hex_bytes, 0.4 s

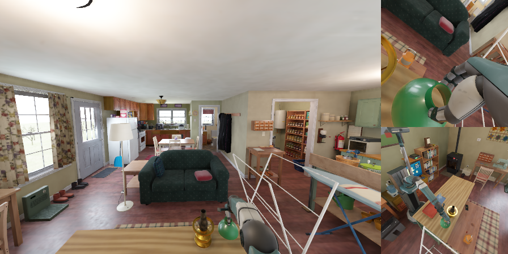R 253 707 789, -1 100 -1, 15 1 99, 46, tips 15 16 124, 21 77 125, 4 77 125. Camera 851, 0 10 100, 100 0 0

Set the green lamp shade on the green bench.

7F0807A9D800800800ACF800800800800800800800800800
